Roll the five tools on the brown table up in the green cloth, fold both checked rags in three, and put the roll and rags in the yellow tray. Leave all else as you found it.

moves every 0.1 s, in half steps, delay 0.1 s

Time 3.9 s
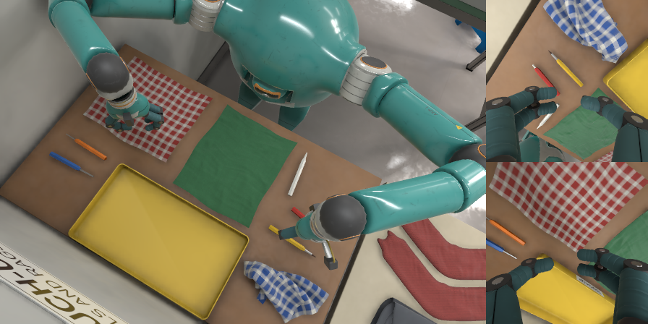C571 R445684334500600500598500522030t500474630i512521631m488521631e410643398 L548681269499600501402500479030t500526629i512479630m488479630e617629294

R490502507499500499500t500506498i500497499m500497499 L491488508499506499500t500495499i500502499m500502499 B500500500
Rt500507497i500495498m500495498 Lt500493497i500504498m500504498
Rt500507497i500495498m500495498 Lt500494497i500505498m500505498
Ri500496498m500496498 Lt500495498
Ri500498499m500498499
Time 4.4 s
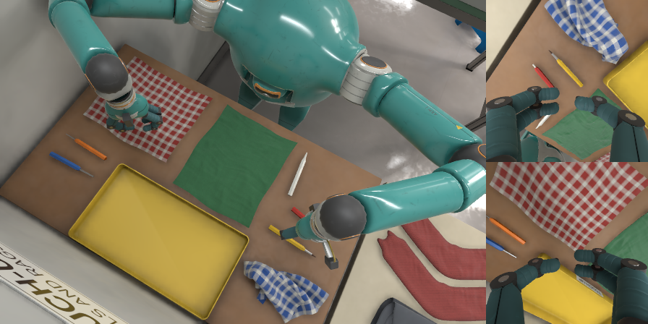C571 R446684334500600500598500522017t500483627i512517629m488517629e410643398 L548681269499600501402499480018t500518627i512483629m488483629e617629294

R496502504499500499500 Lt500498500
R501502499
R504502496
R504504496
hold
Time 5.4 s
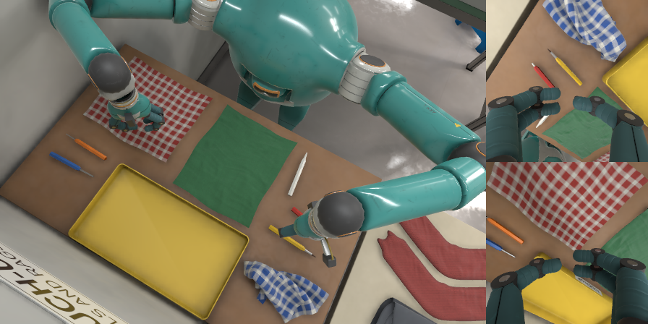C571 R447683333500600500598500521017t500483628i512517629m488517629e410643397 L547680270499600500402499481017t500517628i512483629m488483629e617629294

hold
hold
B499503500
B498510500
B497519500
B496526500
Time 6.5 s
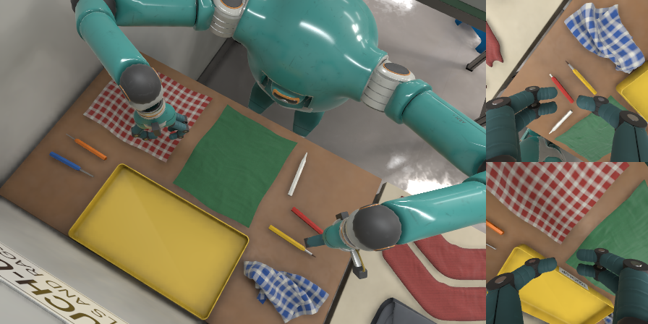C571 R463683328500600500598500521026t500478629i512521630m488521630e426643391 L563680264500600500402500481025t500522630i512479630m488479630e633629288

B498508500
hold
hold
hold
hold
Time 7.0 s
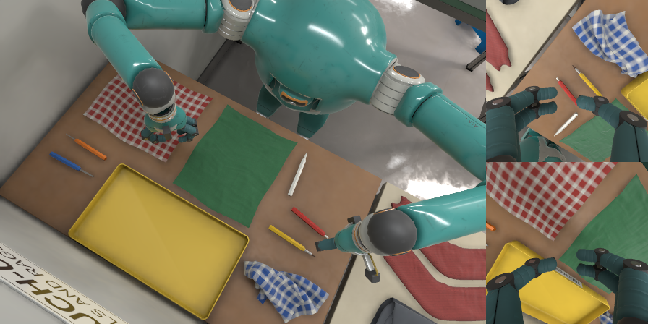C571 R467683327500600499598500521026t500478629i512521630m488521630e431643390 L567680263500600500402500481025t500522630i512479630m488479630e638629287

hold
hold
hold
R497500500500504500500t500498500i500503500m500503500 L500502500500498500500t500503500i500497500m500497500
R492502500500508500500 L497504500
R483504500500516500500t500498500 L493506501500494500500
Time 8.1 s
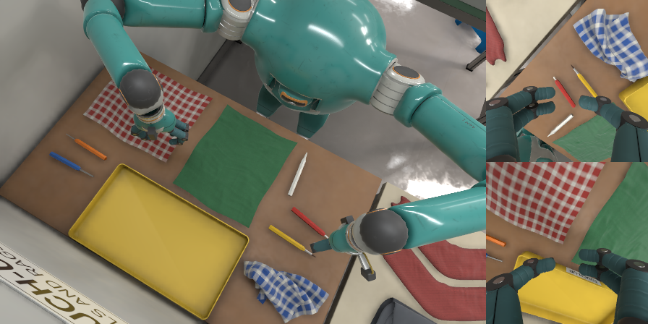C571 R461685327501600500600499496031t500476629i512524630m488524630e429644393 L565683263500600500404500473031t500525630i512476630m488476630e636629286

R467508501500536500500 L489514503500488500500
R467508501500536500500 L489514503500488500500
R465508501500536500500 L489516503500488500500
R465508501500536500500 L489514503500488500500
R465508501500536500500e500494511 L489514503500488500500
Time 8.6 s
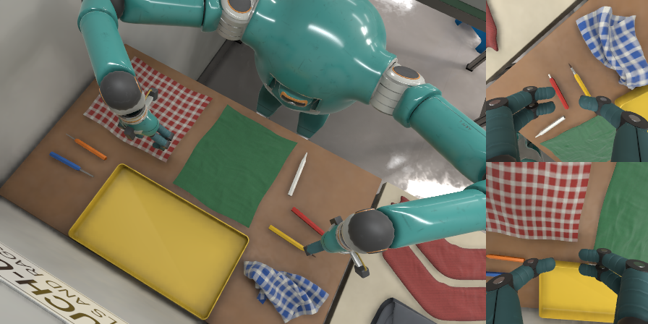C571 R451687327501600500593499463031t500476629i512524630m488524630e428645397 L562687264500600500408500461031t500525630i512476630m488476630e634630285

R466508502501536501500 L489514503500488500500
R466506502499536501500 L489514503500488500500
R465508501500536500500 L489514503500488500500
R465508501500536500500 L489516503500488500500
R465508501500536500500 L489516503500486500500
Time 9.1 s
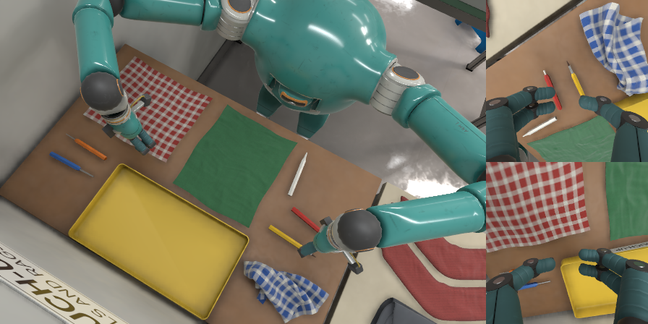C571 R441689327501600500575499434031t500476629i512524630m488524630e428645400 L559691265500600500413500451031t500525630i512476630m488476630e631630283

R465508501500536500500 L489514503499488501500
R467508501501536501500 L487514501499488501500
R467508501501534501500 L489514503500488500500
R465508501500534500500 L489514503500488500500
R465508501499536501500 L489514503500488500500
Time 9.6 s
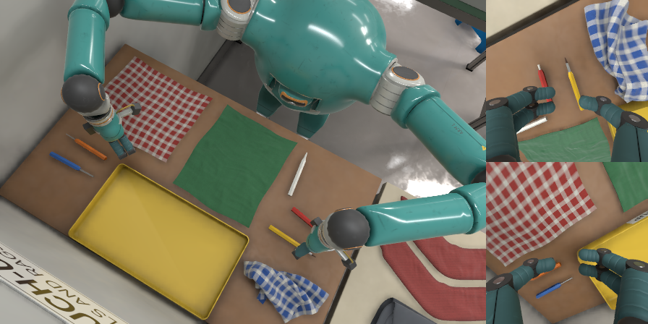C571 R432692328500600500549500413031t500476629i512524630m488524630e428646401 L556695265500600500419500441031t500525630i512476630m488476630e628631282

R465508501499536501500 L489514503501488501500e487496498
R465508501500536500500 L489514503501486501500
R466508502500536500500 L489514503500486500500
R467508501500536500500 L489514503500488500500
R465508501500536500500 L489514503500488500500
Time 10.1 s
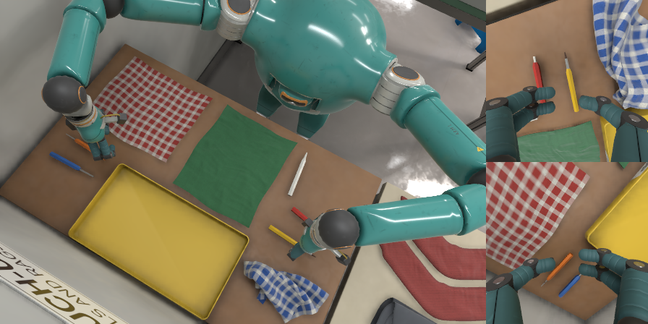C571 R422694328500600500517500401031t500476629i512524630m488524630e427647402 L552699266500600500427500432031t500525630i512476630m488476630e625631282

R465508501500536500500 L489514503500488500500
R466512502501536501500e501496499 L487514501500488500500
R465518504501536501500 L487514501500488500500
R466524505500536500500 L489514503500488500500
R466532508500536500500 L489514503500488500500
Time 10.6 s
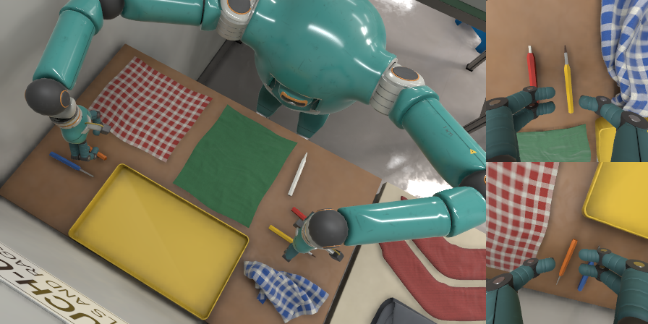C571 R413697328500600500483500401031t500476629i512524630m488524630e427647401 L549703267500600500435500424031t500525630i512476630m488476630e622631280

R466536508499536501500 L489514503500488500500
R469534508500532500500 L490514501500488500500
R473528507500528500500 L493512501500490500500
R482520504500520500500 L494508500500492500500
R490512501499512501500 L496504501
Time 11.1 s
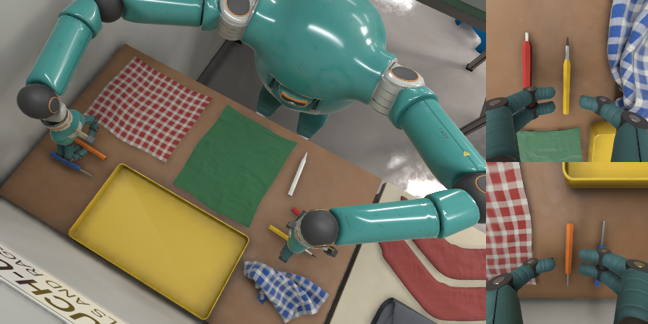C571 R404706331500600500453500412031t500476629i512524630m488524630e427650402 L546707267500600500444500417031t500525630i512476630m488476630e619632280

R496506501
hold
hold
hold
R500502500t500502500i500499500m500499500 L500504500t500498499i500501500m500501500
R499508499t500506498i500496499m500496499 L500510500t500494498i500504499m500504499
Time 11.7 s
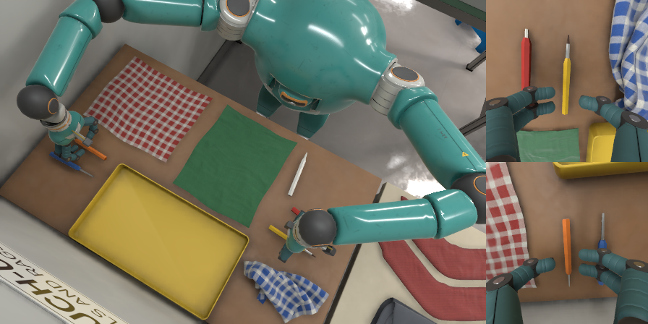C571 R403707331500600500449500414031t500476629i512524630m488524630e426651402 L546707267500600500445500416031t500525630i512476630m488476630e618632279

R499518499501500499500t500503500i500499500m500499500 L500520500t500497499i500501499m500501499
R499524499t500505498i500496499m500496499 L500528500t500494498i500505498m500505498
R497526500t500499501i500499501m500499501 L501530501t500501501i500501501m500501501
R499526501t500501499i500498499m500498499 L501528501499500501500t500499500i500502500m500502500
R500520500t500497502i500501501m500501501 L501522501t500503501i500499501m500499501
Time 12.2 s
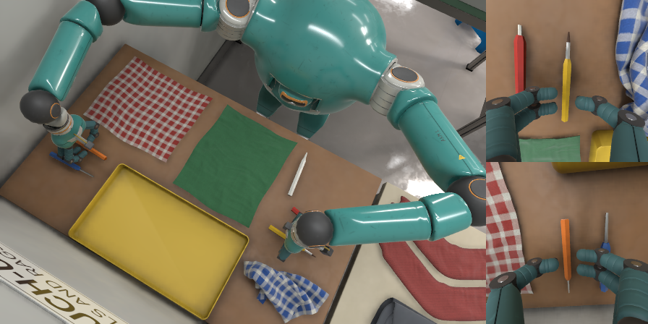C571 R402712331500600500449500414022t500481628i512520630m488520630e426653402 L546713267500600500445500416022t500519628i512480629m488480629e617635279

R500512500t500498501i500500501m500500501 L500514500t500501501
L500506500
R499502501
hold
hold
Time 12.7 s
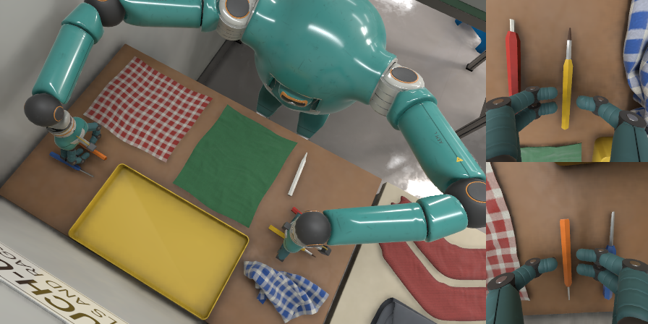C571 R402715331500600500449500414025t500478629i512520631m488520631e426654402 L546716268500600500445500416025t500521630i512480630m488480630e617636278

hold
L500502500
R500502500
L500504500
R500504500
L500502500
R500502500 L500502500
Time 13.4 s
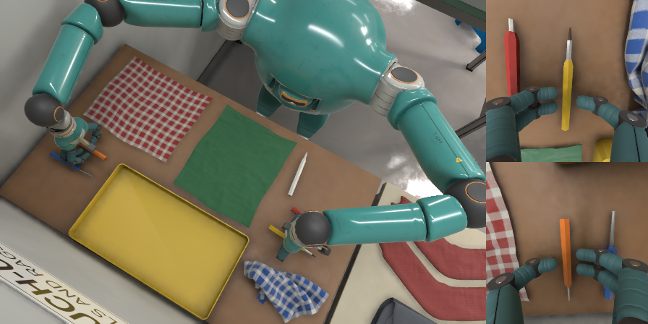C571 R402716331500600500449500414025t500478629i512520631m488520631e426654402 L546717268500600500445500416025t500521630i512480630m488480630e617636278

R500502500 L500504500
L500504500
R500504500
L500502500
hold
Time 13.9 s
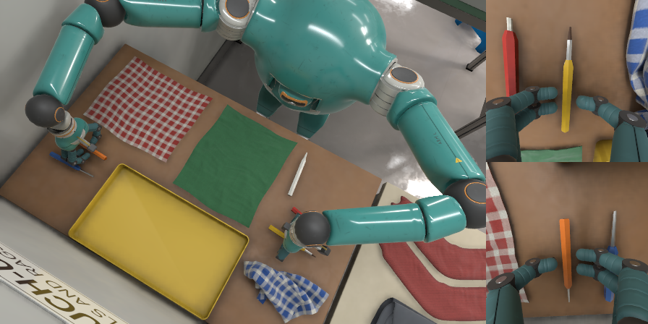C571 R402716331500600500449500414025t500478629i512520631m488520631e426654402 L546717268500600500445500416025t500521630i512480630m488480630e617637278

hold
hold
L500502500
R500502500
L500502500
R500504500 L500502500
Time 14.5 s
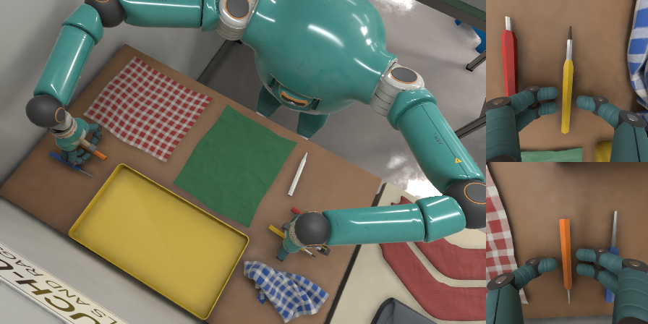C571 R402717331500600500449500414025t500478629i512520631m488520631e426654402 L546718268500600500445500416025t500521630i512480630m488480630e617637278

L500504500
R500504500 L500504500
L500504500
R500502500
R500502500 L500502500
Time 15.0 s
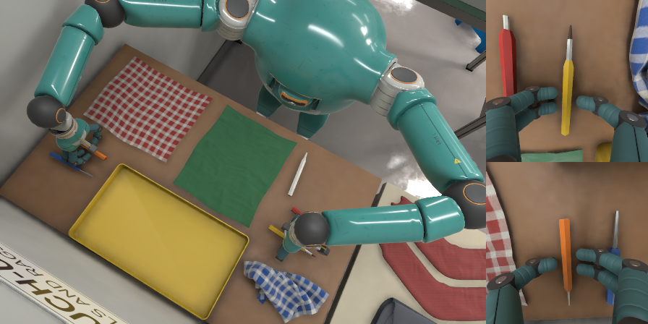C571 R402717331500600500449500414025t500478629i512520631m488520631e426655402 L546719268500600500445500416025t500521630i512480630m488480630e617637278

R500504500 L500504500
hold
R500502500 L500504500
R500502500m500500499
Li500500501m500500501
Ri500500499 Lt500501500
R500502500
hold
Rt500505500i500495500m500495500 Lt500495500i500504501m500504501
hold
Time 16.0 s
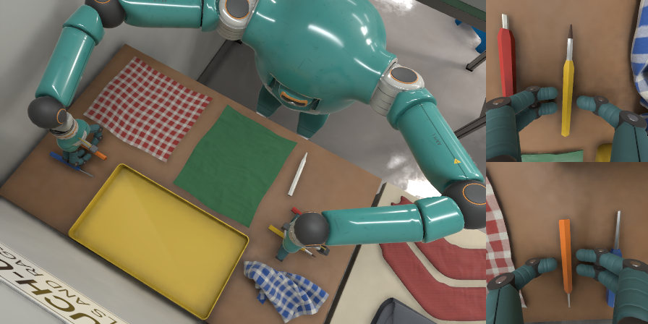C571 R402718331500600500449500414025t500478629i512520630m488520630e426655402 L546719268500600500445500416025t500522629i512480630m488480630e617637278

R500502500 L499502499i500505500m500505500
Rt500503500i500495500m500496500 Lt500497500i500505500m500505500
Rt500503500i500495500m500496500 Lt500497500i500505500m500505500
Rm500496500 Li500505500m500504500
R500504500t500503500i500495500m500496500 Lt500497500i500505500m500504500
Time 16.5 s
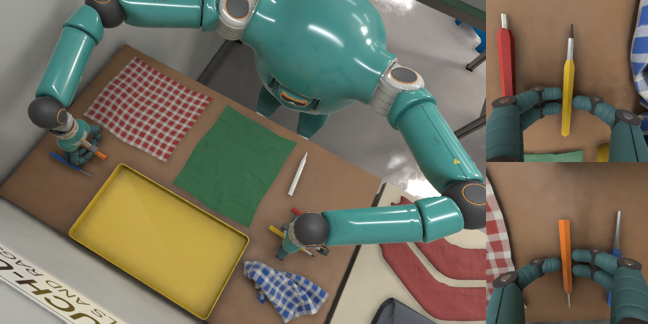C571 R402718331500600500449500414013t500484629i512513630m488514630e426655402 L546719268500600500445500416013t500516629i512486630m488486630e617637277

Rt500499500i500500501m500501500 Lt500501500i500500499m500501500
R499502499t500501498i500499499m500499499 Lt500499498i500501499m500501499
Rt500503498i500498499m500498499 Lt500497498i500501499m500502499
hold
R500502500t500504499 Li500503500
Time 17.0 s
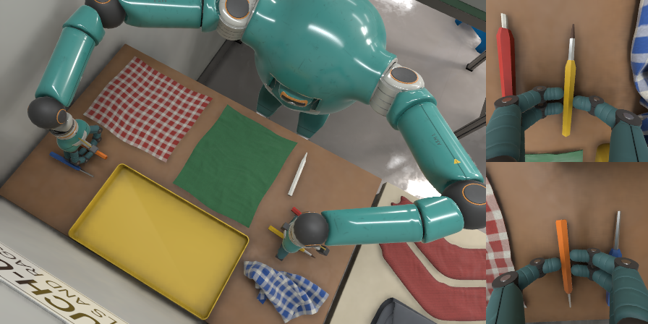C571 R402718331500600500449500414011t500484629i512511630m488512630e426655402 L546719268500600500445500416010t500516629i512488630m488488630e617637277

Ri500497499m500497499 Li500503499m500503499
Lt500497499
hold
hold
R500494500 L500496500
R500488500 L501488499
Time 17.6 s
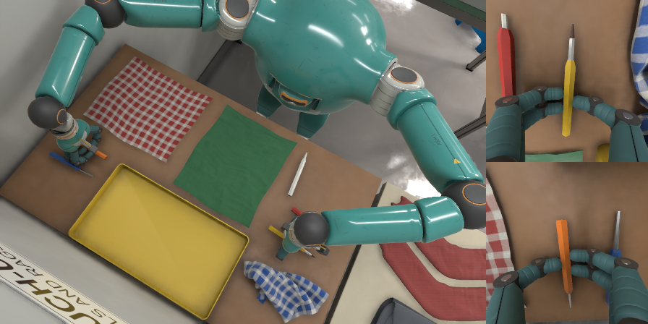C571 R402718331500600500449500414010t500485629i512511630m488512630e426655402 L546719268500600500445500416009t500515629i512488630m488488630e617637277

R500482500 L500482500
R500480500 L500482500
R500480500 L500482500
R500482500 L500482500
R500482500 L500482500
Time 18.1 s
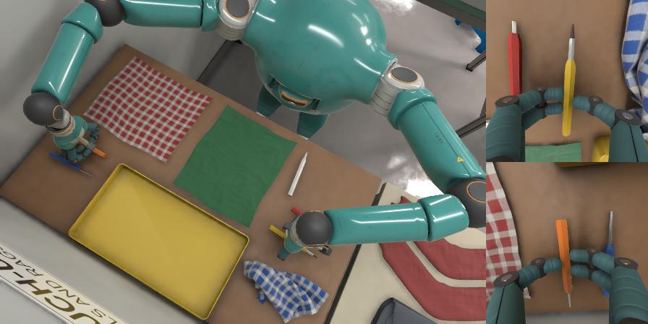C571 R402714331500600500449500414009t500485629i512511630m488512630e426654402 L546715268500600500445500416009t500515629i512488630m488488630e618636278

R500482500 L500482500
R500482500 L500482500
R500482500 L500484500
hold
hold
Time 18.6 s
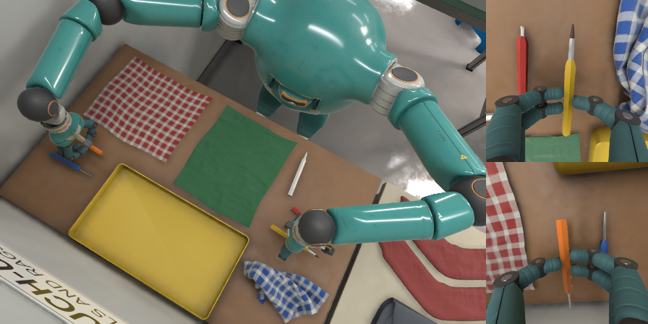C571 R402709331500600500449500414009t500485629i512511630m488512630e426652402 L546710268500600500445499416009t500515629i512488630m488488630e619634279

R500500500 L500500500
hold
L500498503
R504498501 L498496507
R508494503 L496494513500498500500
R514488506 L491488523
R521482510 L488482534
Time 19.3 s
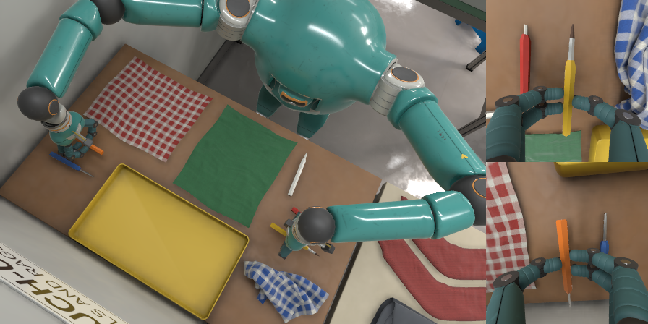C571 R403708331500600500449500414009t500485629i512511630m488512630e426652402 L546709269500600500446500416009t500515629i512488630m488488630e618634279

R531476515 L482474548
R539470517500498500500 L478470561501498499500
R545466518 L474472570e470472510
R548468518 L471482576500498500500e463472511
R554476515 L466494580500498500500e457478508
